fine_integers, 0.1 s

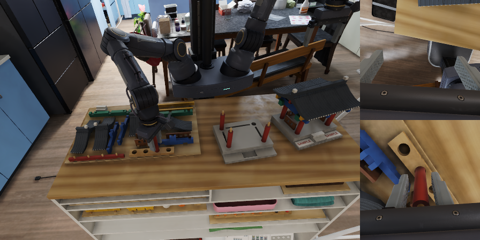R 542 -341 59, 0 -1 -100, 81 -59 0, 34. L 340 371 287, 0 0 -100, 0 -100 0, 110. Base. Camera 1066 -274 650, -73 5 -68, 14 99 -8
54209,-34083,5928,27973,14163,-31,3387,33974,37115,28711,31405,2,-31,11000,0,0,0

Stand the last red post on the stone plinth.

54230,-34073,5981,27965,14159,-9,0,33974,37111,28712,31405,1,-30,11000,2,-7,1
